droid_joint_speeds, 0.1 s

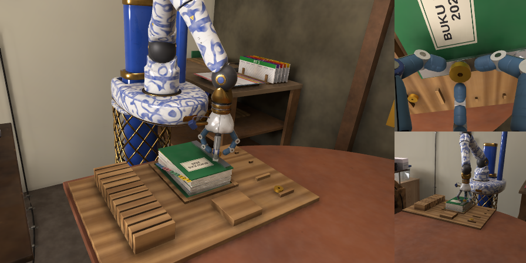R joints 27 41 33 120 -42 32 -102, 454 3 92, 0 0 -100, -76 66 0, 41, tips 0 -28 132, 25 14 132, -25 14 132. Torso joints 549. Base. Camera 1111 -516 524, -77 51 -39, 53 84 6

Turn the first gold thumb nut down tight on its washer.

[0.39, 0.19, 0.47, 0.03, -0.53, 0.17, -1.81, 0.77, 0.000, 0.010, 0.000, -0.010, -0.005, 0.000, 0.011, -0.006, 0.000, 0.000, 0.000, 0.000, 0.00]
